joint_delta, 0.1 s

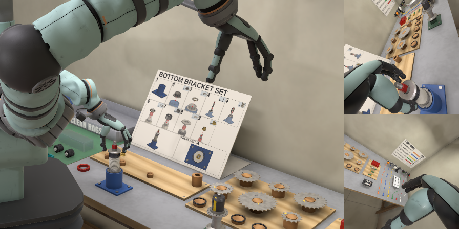R joints 49 131 -22 105 149 -87 38, 330 -430 588, 0 0 -100, 100 0 0, 81, tips 13 -10 103, 18 89 104, 3 90 105. L joints 13 81 -41 123 55 -43 49, 367 309 136, 0 -3 -100, -93 37 -1, 48, tips 12 -9 104, 21 -70 106, 6 -70 105. Torso joints 373. Base. Camera -165 -1240 858, 40 85 -35, 91 -41 5

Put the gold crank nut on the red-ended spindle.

L511524508518526493506501t500499500i500500500m500500500
